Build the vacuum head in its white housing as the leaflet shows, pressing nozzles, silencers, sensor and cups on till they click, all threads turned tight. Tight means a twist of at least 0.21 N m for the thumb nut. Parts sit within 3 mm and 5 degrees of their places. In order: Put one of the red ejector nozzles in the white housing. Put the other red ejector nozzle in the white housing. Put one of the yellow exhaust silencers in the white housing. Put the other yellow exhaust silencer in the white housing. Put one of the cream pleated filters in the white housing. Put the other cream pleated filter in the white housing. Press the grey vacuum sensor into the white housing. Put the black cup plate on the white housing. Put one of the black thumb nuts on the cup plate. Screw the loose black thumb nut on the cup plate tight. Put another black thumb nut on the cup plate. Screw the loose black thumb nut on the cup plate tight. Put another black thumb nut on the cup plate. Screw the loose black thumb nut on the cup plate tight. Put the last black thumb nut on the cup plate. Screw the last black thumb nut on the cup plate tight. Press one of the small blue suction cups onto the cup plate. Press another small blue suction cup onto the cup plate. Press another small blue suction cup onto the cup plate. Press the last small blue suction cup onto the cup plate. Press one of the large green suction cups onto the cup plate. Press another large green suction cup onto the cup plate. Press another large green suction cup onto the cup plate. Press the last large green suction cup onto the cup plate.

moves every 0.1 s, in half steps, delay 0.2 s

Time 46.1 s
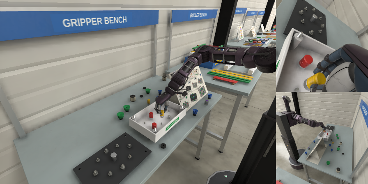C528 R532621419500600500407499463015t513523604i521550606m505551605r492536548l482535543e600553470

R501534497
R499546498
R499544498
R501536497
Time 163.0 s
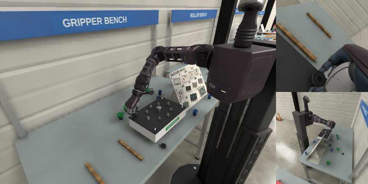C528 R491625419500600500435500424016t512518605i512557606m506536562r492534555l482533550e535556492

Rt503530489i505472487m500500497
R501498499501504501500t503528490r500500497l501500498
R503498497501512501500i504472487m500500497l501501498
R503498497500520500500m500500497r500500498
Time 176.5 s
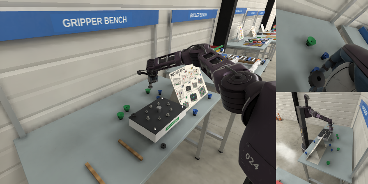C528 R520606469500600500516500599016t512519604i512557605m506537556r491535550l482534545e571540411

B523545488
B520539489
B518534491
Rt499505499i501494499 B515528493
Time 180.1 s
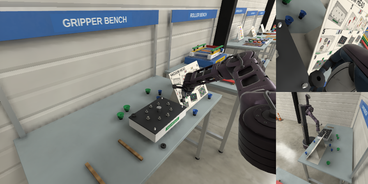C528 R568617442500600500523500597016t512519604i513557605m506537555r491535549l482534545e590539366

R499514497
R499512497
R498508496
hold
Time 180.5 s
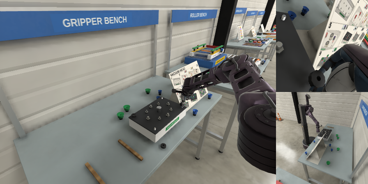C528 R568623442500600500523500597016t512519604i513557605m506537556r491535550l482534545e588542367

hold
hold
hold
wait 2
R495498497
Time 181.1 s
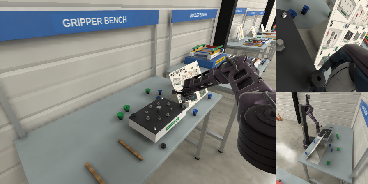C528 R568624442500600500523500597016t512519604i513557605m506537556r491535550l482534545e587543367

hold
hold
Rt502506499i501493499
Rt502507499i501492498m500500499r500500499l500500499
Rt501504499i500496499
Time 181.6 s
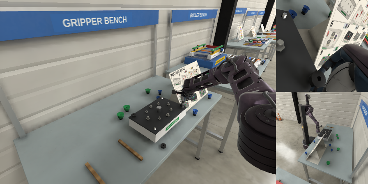C528 R568624442500600500523500597016t511519604i513557605m506537556r491535550l482534545e587543367

Rt500499500i500500499m500500501r500500501l500500501
Rt500498500i500503500m500500501r500500501l500500501
Rt500496500i500504500
Rt500496500i500504500
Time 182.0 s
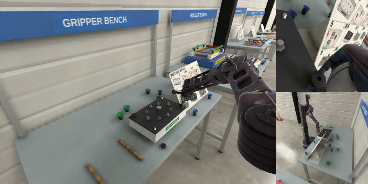C528 R568624442500600500523500597016t511519604i512558605m506537555r492535550l482534545e587543367

Rt500497500i500504500m500500501
Rt501499500m500499503r500499502l501499502
Rm499499504r500498503
R498500489m499499504r500499504l500499503
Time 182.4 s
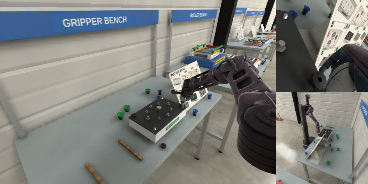C528 R567624442500600500523500597023t511515604i512562605m506537556r492535550l482534546e587543367

R494502477i500501500m500500503l500499502
R499502466m500500502
R512500460r500500501l500500501e532492485
R516500458i501494500
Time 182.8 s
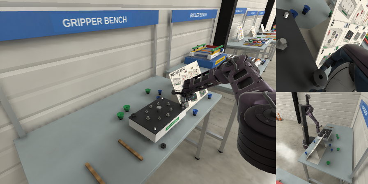C528 R567625440500600500523500597023t512515604i512565605m505536561r492534554l482533549e588542367

R507498457i501489500
R486498467i502487500
R466500487i502489499
R458502508
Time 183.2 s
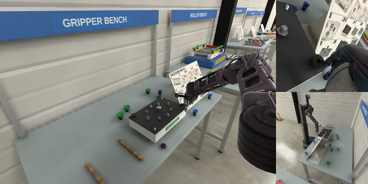C528 R570625433500600501523499597026t512515604i512570605m505536562r492534555l482533550e594539364

R459502525i501498500
R472502534i500504501
R490502537i500507502
R509500526i499509502
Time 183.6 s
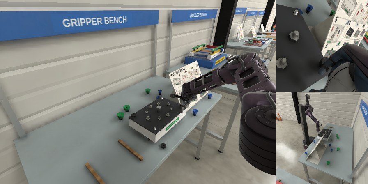C528 R564625433500600500523500597018t512515604i514554604m505536562r492534555l482533550e590540366

R527498506i499507501e508508498
R538496487i499506500e524502492
R542498470i498504500e534492485
R532498459e534492485
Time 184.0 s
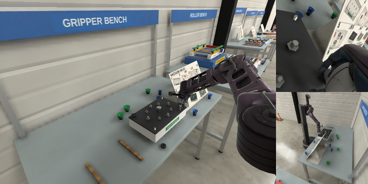C528 R563625439499600500522500597022t512515604i514562606m505536562r492534555l482533550e587542367

R513498456i498490499e525492488
R486498467i500488499
R466500487i501490499
R460502507
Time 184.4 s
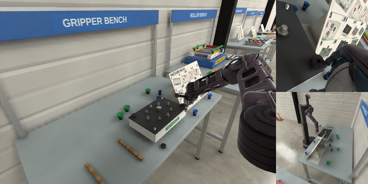C528 R571625433500600500523500597026t512515604i512570606m505536562r492534555l482533550e595540364

R456502526
R468502537i500504501
R487502537i500508502
R512502525i499510502
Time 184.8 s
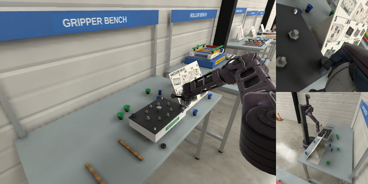C528 R564625433500600500523500597018t512515604i513555603m505536562r492534555l482533550e590540366

R529498507i500507501
R536496486i499504500e527500489
R540496469i499502500
R531498461i498495499
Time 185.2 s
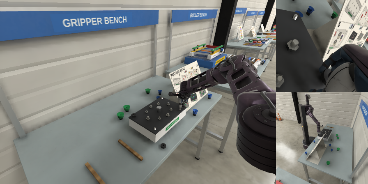C528 R564626439499600500522500597023t512515604i514564606m505536562r492534555l482533550e587542367

R512498457i499489499
R486498467i500487499
R467498485i501490500
R460502507
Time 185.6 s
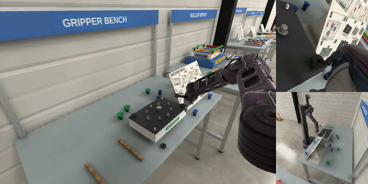C528 R571625433500600500523500597026t512515604i512569605m505536562r492534555l482533550e594540364

R455502525
R467502535i500503501
R487502537i500507501
R511502527i500509501e488516507
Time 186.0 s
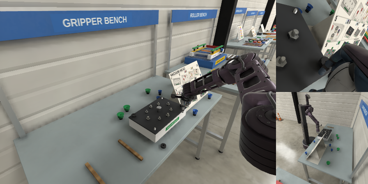C528 R564625433500600500523500597018t512515604i513555604m505536562r492534555l482533550e590540366

R529498507i500506500e508508498
R536496486e524496489
R540496469i498504500e534490485
R532498459i498496500
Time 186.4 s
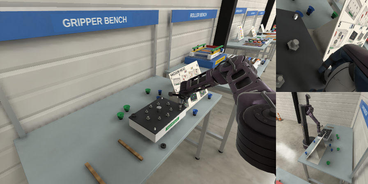C528 R564626439499600500522500597022t512515604i514562605m505536562r492534555l482533550e587542367

R513498456i498489500
R487498465i500487500
R467498485i501489499
R458502508
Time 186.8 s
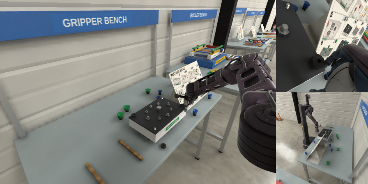C528 R571626433500600500523500597026t512515604i511571605m505536562r492534555l482533550e594540364

R456502526i501498500
R468504537i500504501
R490504537i500508502
R512502525i499509501e491512503
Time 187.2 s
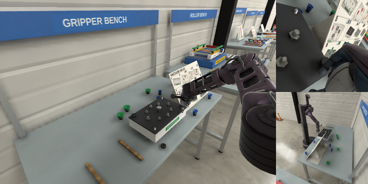C528 R563625434500600500523500597018t512515604i513554604m505536562r492534555l482533550e588541367

R528496504i500506501e513506494
R529496493i499506500
R523498491i498504500
R512498493i498499500
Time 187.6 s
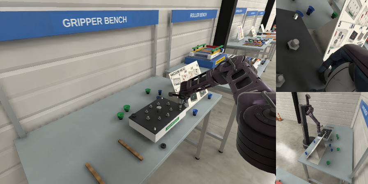C528 R563626439499600500522500597022t512515604i514562605m505536562r492534555l482533550e587543367

Ri498495500
Ri499493500
Ri499492499
Ri499491499
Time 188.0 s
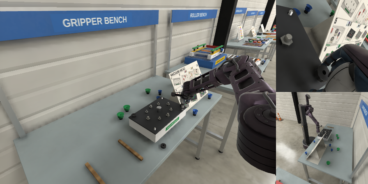C528 R567626438500600500522500597027t512515604i513571606m505536562r492534555l482533550e589542367

Ri500490499
Ri500489499
R501498491i501488499
R505498489i501487499
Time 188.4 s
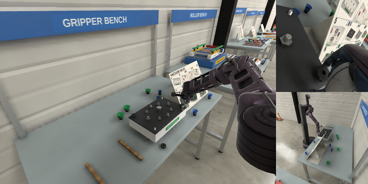C528 R567626439500600500523500597026t512515604i512570605m505536562r492534555l482533550e589542367

R509498487i501486499
R509498487i501485499
R506498484i501484498
R502498482i502485498
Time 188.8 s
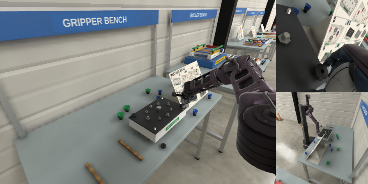C528 R569626438500600500523500597025t512515604i512569605m505536562r492534555l482533550e590542366

R499498483i502485498
R497498483
R492498483i502489498
R489498483i502492499
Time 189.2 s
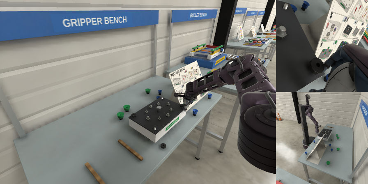C528 R571626436500600500523500597022t512515604i512563605m505536562r492534555l482533550e592541365

R488498485i502496499
R489500488i501499500
R486500488i501502500
R485500490i500504501
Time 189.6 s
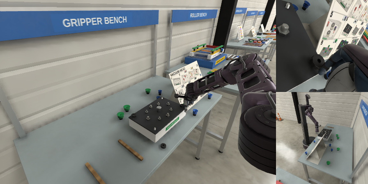C528 R570626434500600500523500597018t512515604i513555604m505536562r492534555l482533550e593540364

R482500491i500505501
R480500494i500507501
R481500497i500507501
R482502498i501508501
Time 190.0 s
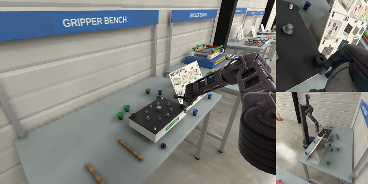C528 R568626432500600500523500597019t512515604i513557604m505536562r492534555l482533550e593540364

R483502501i501510501
R483502503i501511501
R484502506i500511501
R486502507i500512501
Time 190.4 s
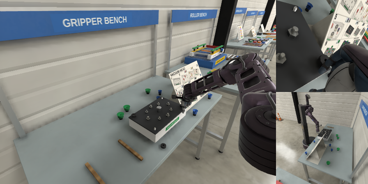C528 R566626431500600500523500597020t512515604i513558605m505536562r492534555l482533550e592540365

R489502509i499512501
R493502510i499512501
R495500511i499511500
R498500511
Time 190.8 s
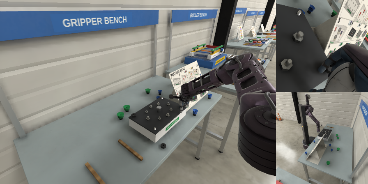C528 R563626433500600500523500597022t512515604i514562605m505536562r492534555l482533550e590541366

R501498510i498507499
R503498509
R504498508i498503500
R507498507i498501500
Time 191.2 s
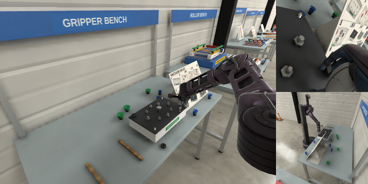C528 R562626435500600500523500597025t512515604i514569606m505536562r492534555l482533550e588541367

R510498507i498500500
R511498505i498499500
R513498502i499499500e503506499
R514498500i499498500e506508499
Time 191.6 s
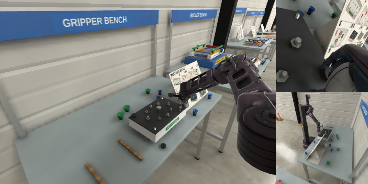C528 R563626437500600500522500597026t512515604i513569606m505536562r492534555l482533550e587542367

R517498497i499497499
R517498497i499495499
R516498494i499494499
R514498490i499492500
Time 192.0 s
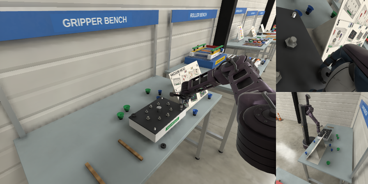C528 R565626438500600500522500597026t512515604i513570606m505536562r492534555l482533550e588542367

R512498489i499491500
R511498488i500489500
R507498486i500488499
R504498483i501488499
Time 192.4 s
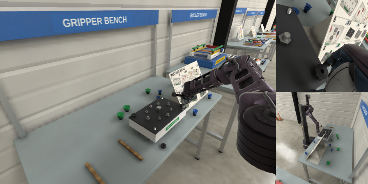C528 R568626438500600500523500597026t512515604i511570605m505536562r492534555l482533550e590542366

R501498484
R499498483i502489499
R497498483i502489499
R492498483
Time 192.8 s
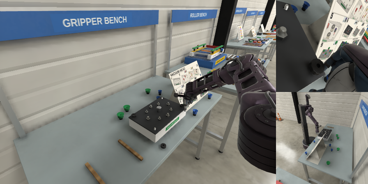C528 R570626436500600500523500597024t512515604i511565605m505536562r492534555l482533550e592541365

R489498483
R487498487i502495499
R486500488i502497499
R483500489i502499499
